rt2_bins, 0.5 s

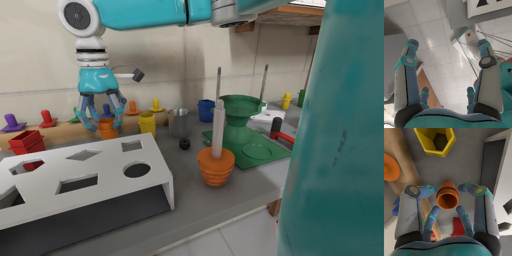R 521 -288 73, 1 0 -100, -6 100 0, 55, tips 0 -34 123, 34 0 123, 0 34 123, -34 0 123. L 395 140 329, 0 0 -100, 0 -100 0, 126, tips 0 73 123, 73 0 123, 0 -73 123, -73 0 123. Base. Head -56 25. Camera 129 -76 241, 50 -75 -43, -83 -56 0

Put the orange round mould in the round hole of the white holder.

0 128 128 127 128 128 128 172 128 134 129 121 128 128 128 121 128 135 128 128 128 128 128 128 128 128 0 128 128 128 128 128 128 128 128 128 128 128 128 128 128 128 128 128
